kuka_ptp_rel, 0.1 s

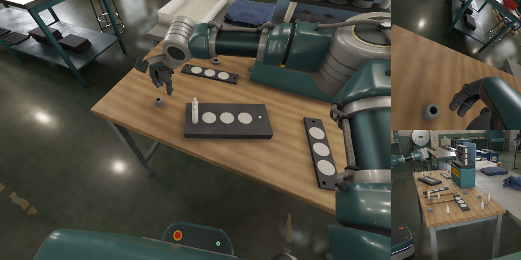R joints 100 9 -101 88 80 -50 35, 537 192 106, -2 -2 -100, 63 78 -2, 41, tips 15 18 124, 24 75 125, 6 74 125, -10 40 66, -21 39 60. Torso joints 616. Base. Camera 124 11 505, 54 9 -84, 17 -99 0

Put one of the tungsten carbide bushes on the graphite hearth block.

PTP_REL {A1 -0.03, A2 -2.21, A3 -1.48, A4 -2.00, A5 -0.79, A6 0.63, A7 2.70}
GRIP(41.6)
